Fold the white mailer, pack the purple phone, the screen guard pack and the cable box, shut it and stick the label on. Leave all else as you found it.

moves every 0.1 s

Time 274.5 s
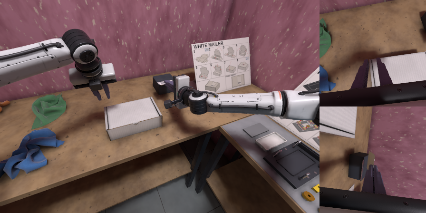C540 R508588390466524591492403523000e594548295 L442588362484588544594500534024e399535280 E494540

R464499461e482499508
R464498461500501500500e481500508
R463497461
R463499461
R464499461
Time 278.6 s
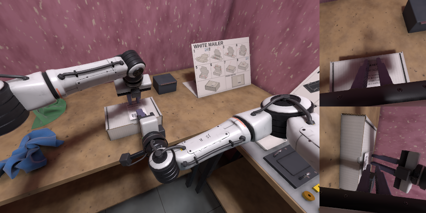C540 R480595345467524591492403523014e573557301 L470603372484588545594500534024e426542291 E494540

R538484511494502507500e546484492 L504494489
R546486517491502510500e558485484 L505494487
R544490516490502512500e557487479 L505499487
R532494512492501510500 L503505491
R520497508495501506500 L502508494
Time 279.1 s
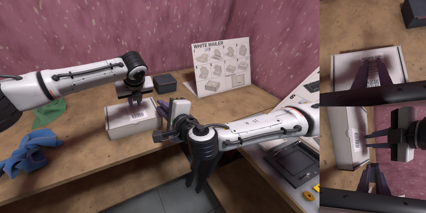C540 R501589350465531588508407536014e599550293 L472602366485588545594499534024e423541290 E494540

R512498506496501504500 L502502492
R511498507496501504500 L504495488e497492499
R519497513494501507500 L506495486e497493499
R526495517492501509500 L505499487
R521495513493501508500 L503505490
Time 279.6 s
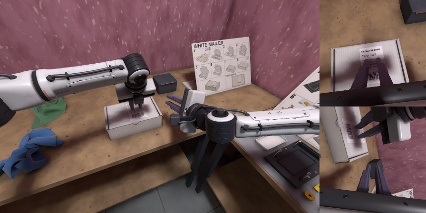C540 R510587355463536586519413545014e610547285 L474601360484588545594499534024e421539289 E494540

R512497507496501505500 L502507494
R508499506497501503500 L503501492
R510499507496501504500 L504495489
R518497512493501507500 L505495487
R525495516491501510500e517489483 L505499487
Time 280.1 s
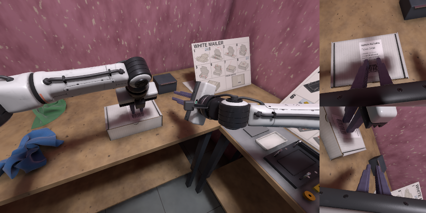C540 R519585361460540582530421554014e616545280 L476602354485588545594499534024e420540289 E494540

R521495513493501508500 L504504490
R512497507497501504500 L502507494
R504499503499500502500 L501502498
R501500501 L500495500
L500494500
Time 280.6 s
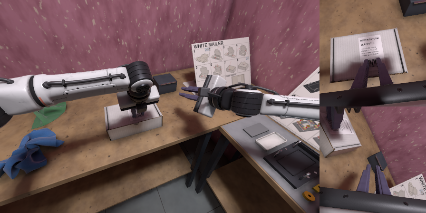C540 R525584365457542580537428558014e619543276 L477603351484588544594500534024e420540289 E494540

hold
hold
hold
R502497501497501503509 L488483496500500500505
R505494502494501506517 L476467491500500500511
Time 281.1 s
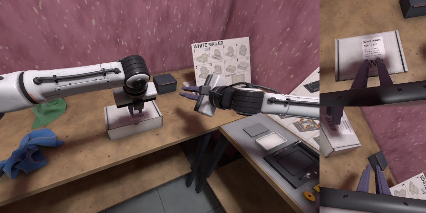C541 R525583365456543579540431560015e620543275 L474597350484588545594499534025e418539288 E494540

R506492502494501507500 L471460489e473477488
R507493502494501507515 L471461489499500500506
R507493502493501507500 L471461490
R506492501494501507500 L473464490
R504495501496501504500 L484478494500500501500
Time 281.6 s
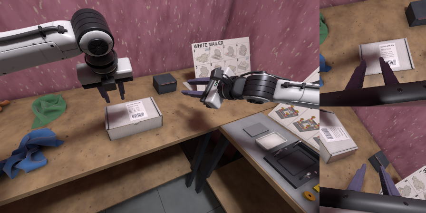C540 R529579366452545575549443566039e622539272 L460578345485588544594499534041e404528281 E494540

hold
L500500500
hold
L500500500
hold
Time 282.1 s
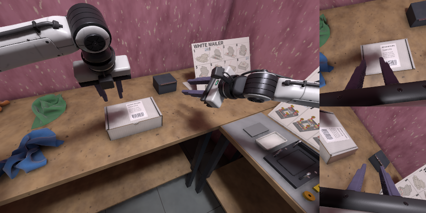C540 R529579366452546574550444567039e622539272 L458576345484588544594500534041e403527281 E494540

hold
hold
hold
hold
hold
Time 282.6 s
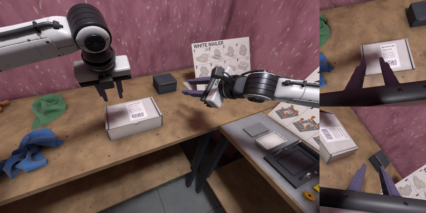C540 R529579366452546574549444567039e622539272 L458576345484588544594500534041e403527281 E494540

done
